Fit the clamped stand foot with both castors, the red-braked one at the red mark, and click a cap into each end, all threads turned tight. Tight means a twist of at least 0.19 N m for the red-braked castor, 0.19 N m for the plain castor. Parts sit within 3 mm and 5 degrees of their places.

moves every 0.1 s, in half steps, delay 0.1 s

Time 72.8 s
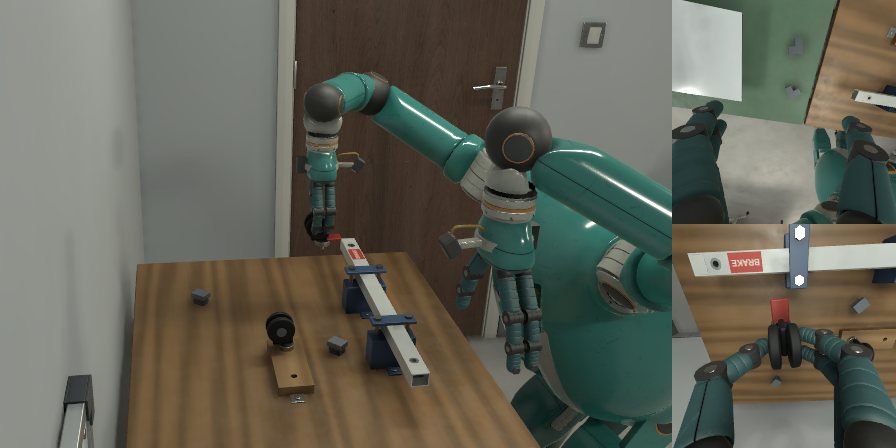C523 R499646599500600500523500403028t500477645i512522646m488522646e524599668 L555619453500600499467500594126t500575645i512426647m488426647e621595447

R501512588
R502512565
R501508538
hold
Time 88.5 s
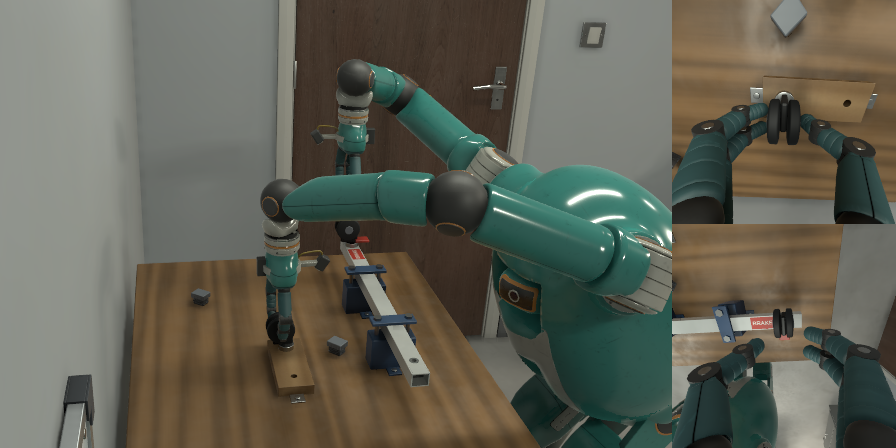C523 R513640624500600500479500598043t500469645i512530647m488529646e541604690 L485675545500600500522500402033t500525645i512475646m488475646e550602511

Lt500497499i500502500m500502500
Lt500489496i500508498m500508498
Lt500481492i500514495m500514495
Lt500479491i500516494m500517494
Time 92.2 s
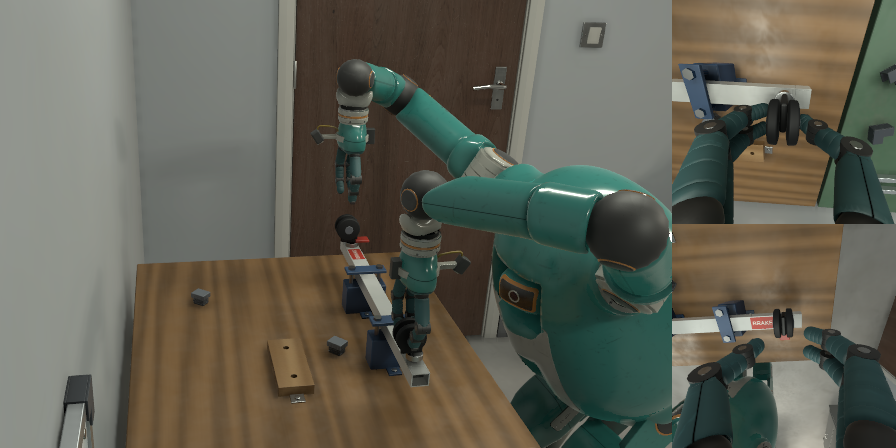C523 R514640624500600500479500598043t500469645i512530647m488529646e541604690 L538658513499600503521503402028t500522645i512477646m488477646e592588459

L499508502500522500500
L499508504500556500500
R498500499 L499508507500584500500e486510501
L499500504500562500500
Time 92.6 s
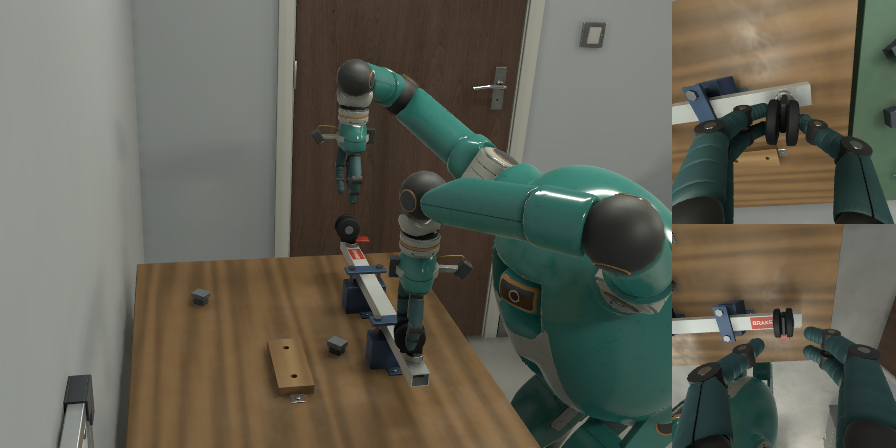C523 R514640624500600500479500598043t500469645i512530647m488529646e541604690 L538658514500600503492503400028t500522645i512477646m488477646e591589459

L499494502
L500494500
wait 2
Lt500490497i500509498m500509498
L497498500500502500500t500499500i500501500m500501500
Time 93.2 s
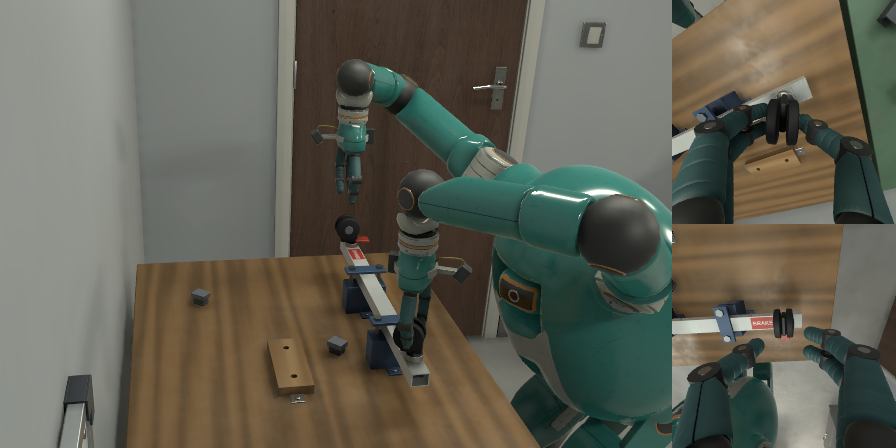C523 R513640624500600500479500598043t500469645i512530647m488529646e541604690 L538657514501600503473503404028t500522645i512477646m488477646e590590459

L495498503497502500500t500501500i500499500m500499500
L490498512496500502500t500503500i500497500m500497500
L475498534496500502500t500503500i500496500m500496500
L473500559t500508500i500492500m500492500
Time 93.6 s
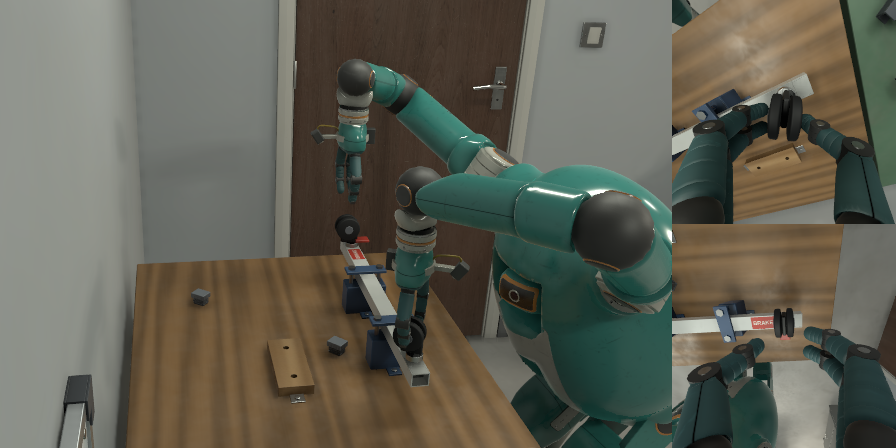C523 R514640624500600500479500598043t500469645i512530647m488529646e541604690 L536657516500600501473501404034t500526646i512475647m488475647e589589461

L510502574500506500500t500512500i500490500m500490500
L553500573500512500500t500513499
L583500535500514500500t500510499e515500489
L593500491500514500500
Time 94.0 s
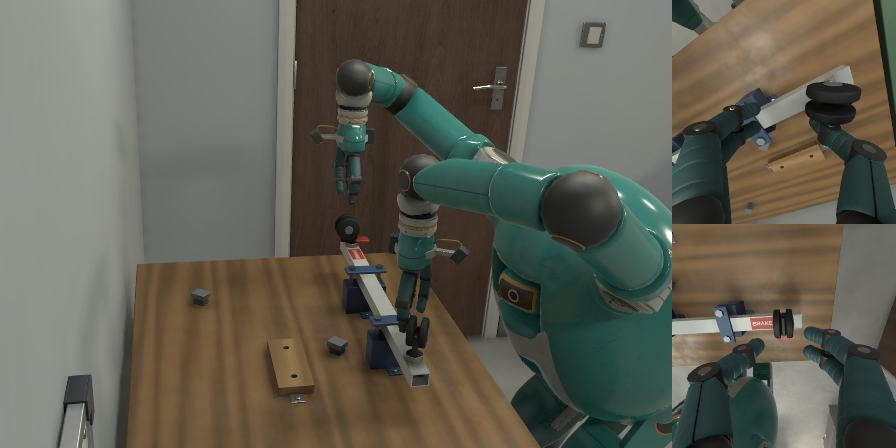C523 R513640624500600500479500598043t500469645i512530647m488529646e541604690 L541657531500600500467499406056t500539645i512466647m488466647e581586469

L571502443501514498500
L534502415501516498500t500502500
L483502413501516498500t500501500
L442502436500516500500
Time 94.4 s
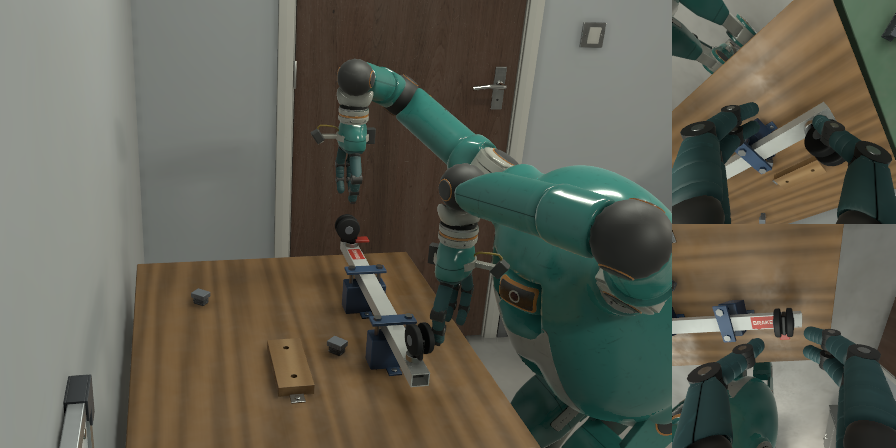C523 R514640624500600500479500598043t500469645i512530647m488529646e541604690 L553657518500600500456500410059t500541645i512464647m488464647e593590458

L422502480500518500500t500499501e465508512
L422500525500520500500e437492538
L453500563499520502500t500498501
L496500581499518502500t500497500
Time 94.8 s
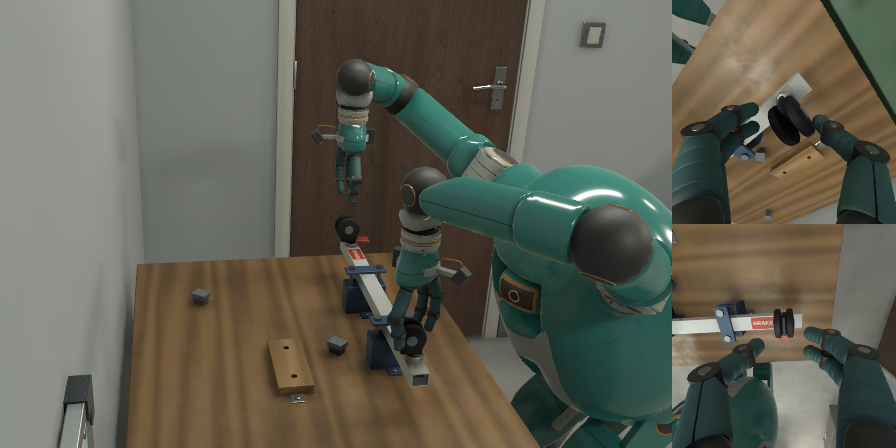C523 R513640624500600500479500598043t500469645i512530647m488529646e541604690 L537657517500600500444500417059t500541646i512464647m488464647e588593459

L545500571500518500500t500496500
L581500541500520500500t500496500
L590500491500520500500t500496500
L579502449502520501500t500496500e576508446
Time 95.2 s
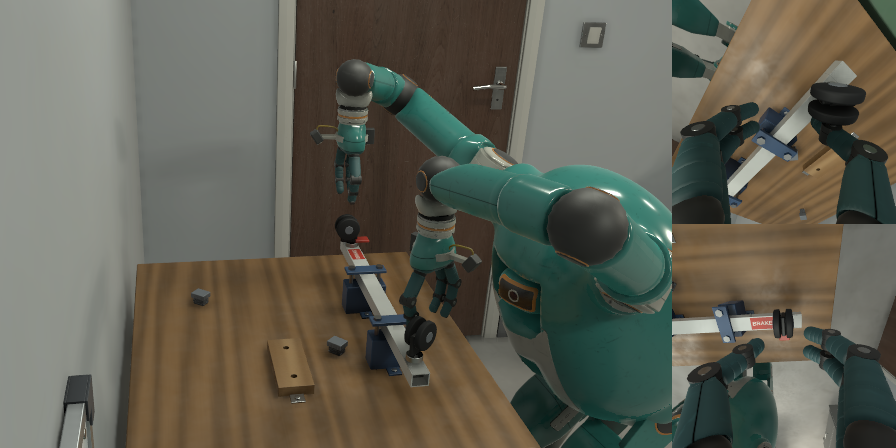C523 R513640624500600500479500598043t500469645i512530647m488529646e541604690 L548657529500600500432499427057t500538646i512464647m488464647e583590464

L540502418501520498500
L495502408501520498500
L450502430500520500500t500501500
L422500464500520500500t500502500
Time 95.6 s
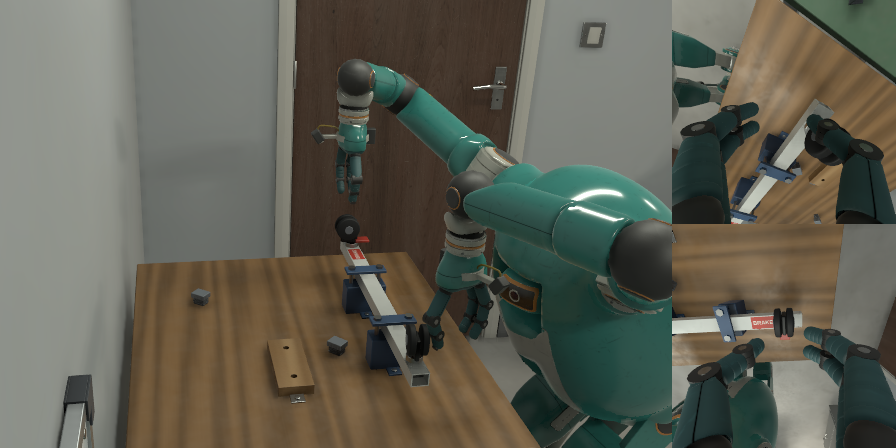C523 R514640624500600500479500598043t500469645i512530647m488529646e541604690 L554658512499600501421500438053t500534646i512464647m488464647e598594453

L422500514498522499500e440496530
L440500554498522499500t500503500e428484546
L484500576499522502500
L529500576500520503500
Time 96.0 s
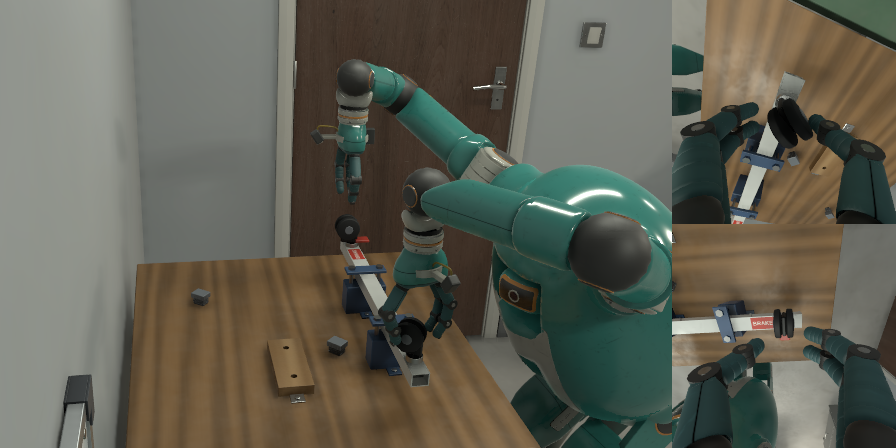C523 R513640624500600500479500598043t500469645i512530647m488529646e541604690 L539658517500600500412500452056t500537646i512464647m488464647e588595458

L568500546502520501500
L590500506500522500500
L579500458500522500500t500499499
L551502423501520498500t500498499
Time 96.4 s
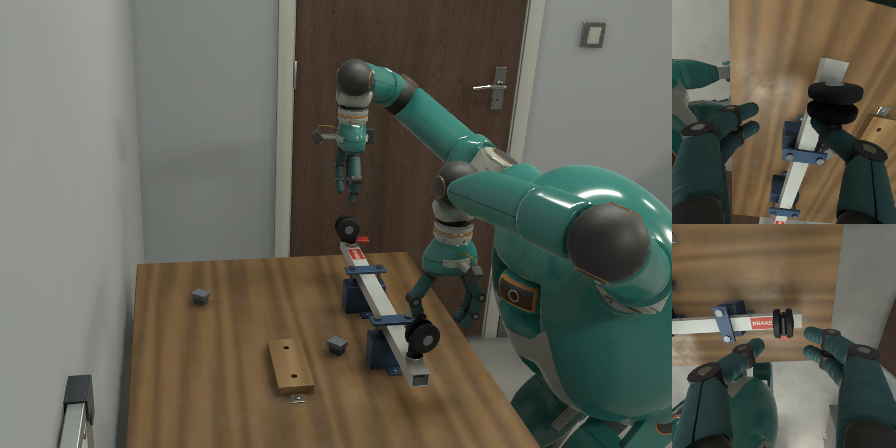C523 R513640624500600500479500598043t500469645i512530647m488529646e541604690 L554658524499600500405499468057t500539646i512464647m488464647e588593459

L502502409501518498500e573528455
L457502418500518500500
L425502456498520499500
L413502499498520499500
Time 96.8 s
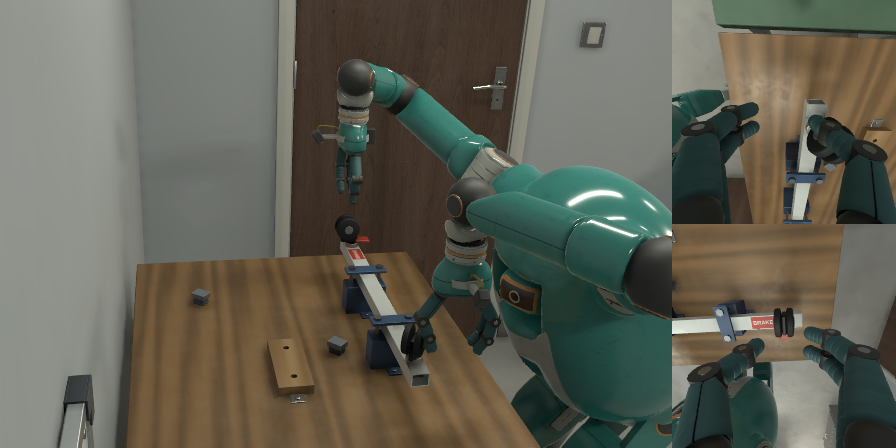C523 R514640624500600500479500598043t500469645i512530647m488529646e541604690 L552658507499600501402499482054t500536645i512464647m488464647e602598450

L432500544500518500500t500502501
L465500573499518502500e434480543
L517500575499518502500
L560500560500518500500
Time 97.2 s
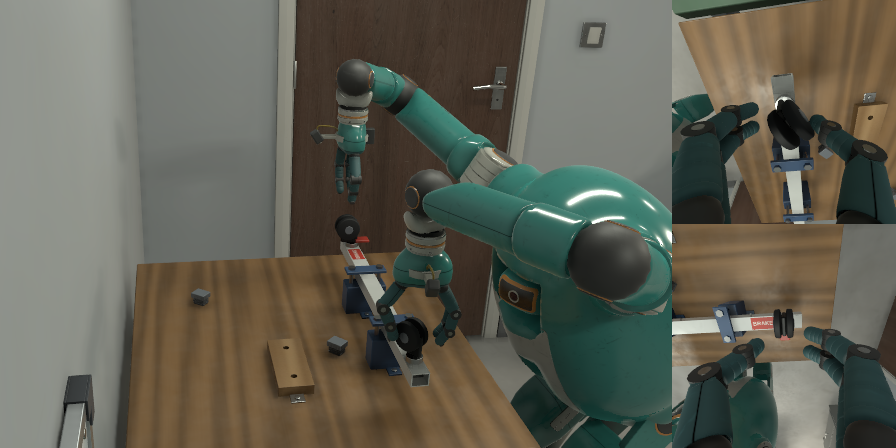C523 R513640624500600500479500598043t500469645i512530647m488529646e541604690 L541658517500600500400500496057t500538646i512464647m488464647e588597457

L582500515502518501500
L584500470502516501500
L555500431501514498500t500498500
L518502412501514498500t500497500
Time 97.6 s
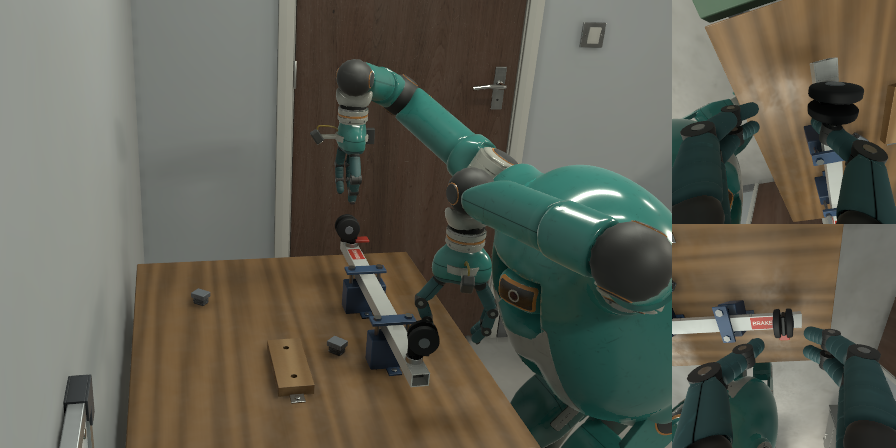C523 R513640624500600500479500598043t500469645i512530647m488529646e541604690 L557658517499600500400499509058t500539646i512464647m488464647e594596454

L484502427500514500500
L466500454498514499500
L473500482498508499500
hold
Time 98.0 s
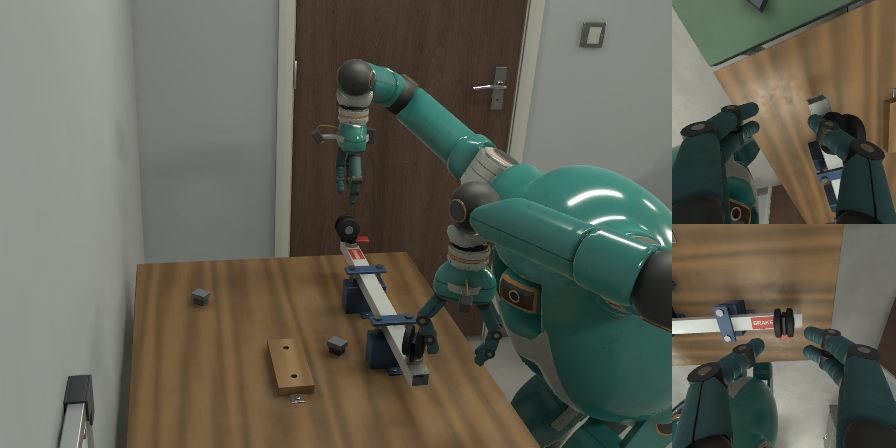C523 R513640624500600500479500598043t500469645i512530647m488529646e541604690 L554658504500600501402500520054t500536646i512464647m488464647e605601447

hold
Lt500502500
hold
Lt500502499
L489500485500508500500e506498500
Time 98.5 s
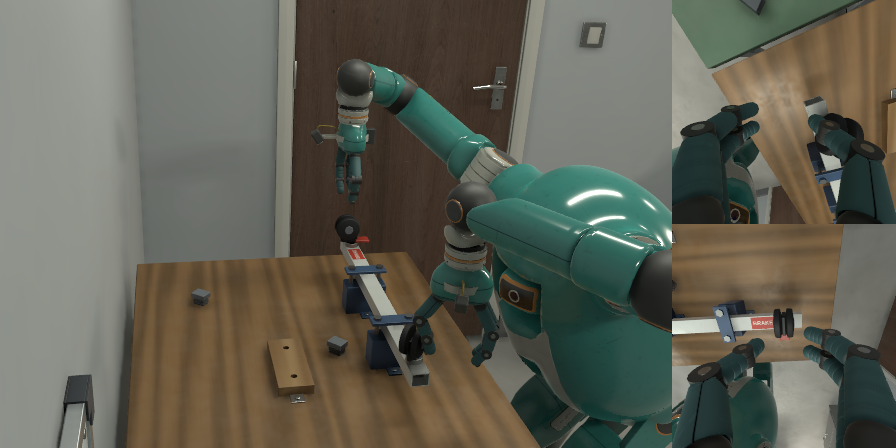C523 R513640624500600500479500598043t500469645i512530647m488529646e541604690 L554658504500600500402500520054t500536646i512464647m488464647e604601448

L469500457500520500500e508504497
L443500461500526500500t500502500e482506503
L421502500500528500500e438502520
L426500536500526500500t500496501i500505500m500505500e423496531
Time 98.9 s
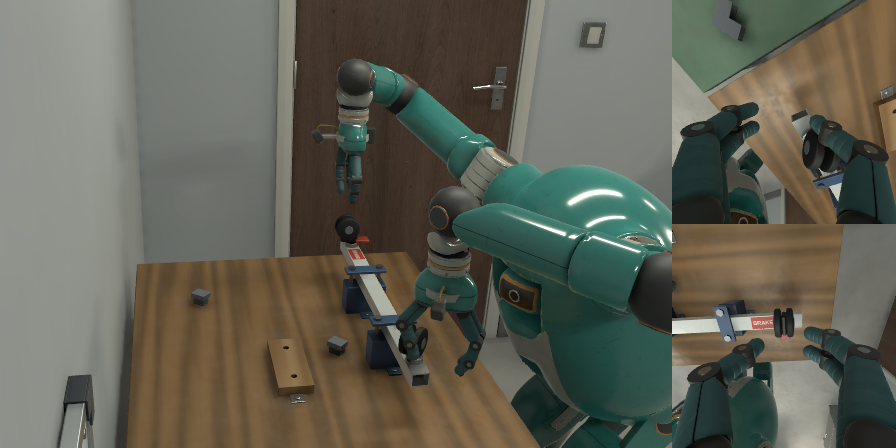C523 R514640624500600500479500598043t500469645i512530647m488529646e541604690 L545658498500600500406500534056t500538645i512464647m488464647e603602447

L461500557500520500500e438492531
L494498556499512502500t500495500i500505500m500505500e462486525
L511500542t500499500i500501500m500501500e481494513
L513502525502502501500t500494499i500505499m500505499e495494506
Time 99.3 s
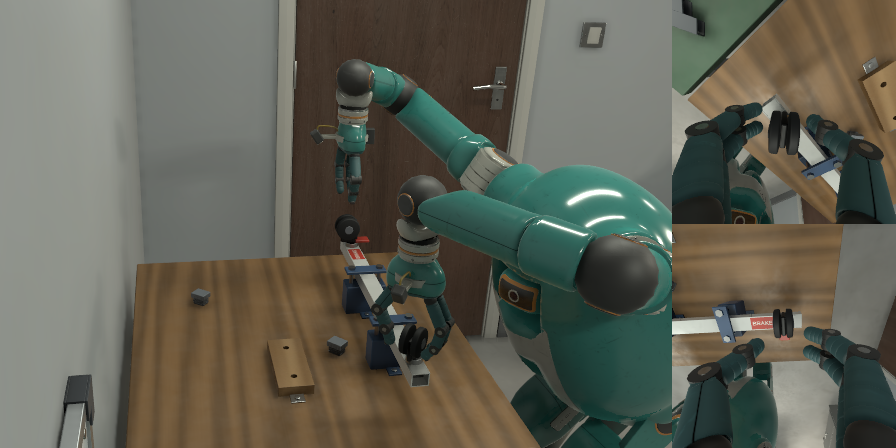C523 R513640624500600500479500598043t500469645i512530647m488529646e541604690 L538658509500600500411500546048t500534646i512469647m488469647e590600454

L506504511t500497500i500504500m500503500e500498500
L502502501500500500500t500495500i500505500m500505500
Lt500496500i500504500m500504500
L500500500t500496500i500505500m500505500
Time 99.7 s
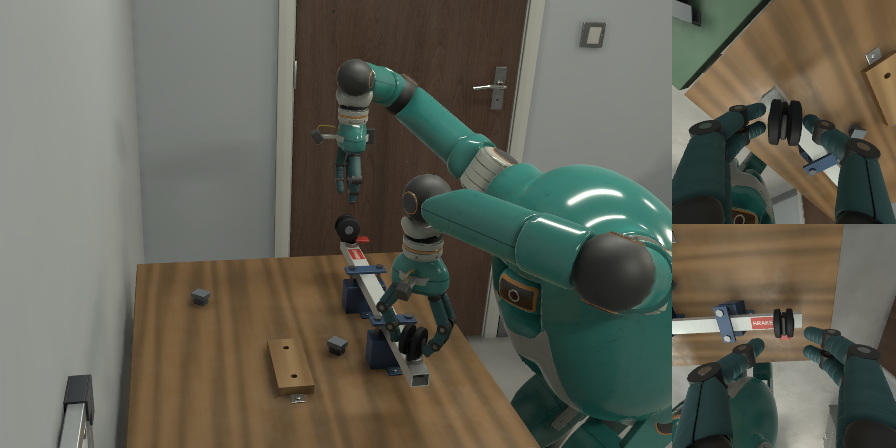C523 R513640624500600500479500598043t500469645i512530647m488529646e541604690 L539659511500600500411500546038t500529645i512473646m488473646e589600454

Lt500495500i500505500m500505500
L499500502500522500500t500496500i500505500m500505500
L495500503500564500500t500496500i500505500m500505500
L492500506502592501500t500496499i500503499m500503499
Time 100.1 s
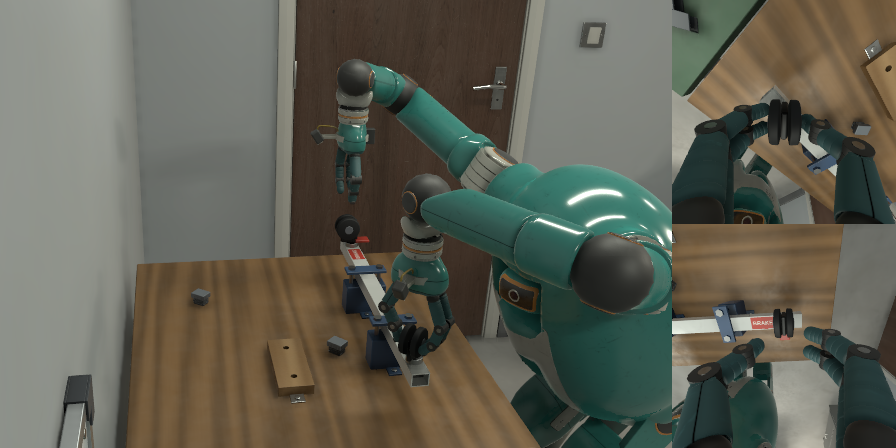C523 R513640624500600500479500598043t500469645i512530647m488529646e541604690 L539659511500600500418500558031t500525646i512477647m488477647e589600454

L493500508502600501500t500488496i500509497m500508497e490510502
L496500507500600500500t500481493i500515495m500514495e489508504
L496500510499600502500t500479492i500518494m500515495e486510504
L498500509502578501500t500479492i500519494m500515495e492510501
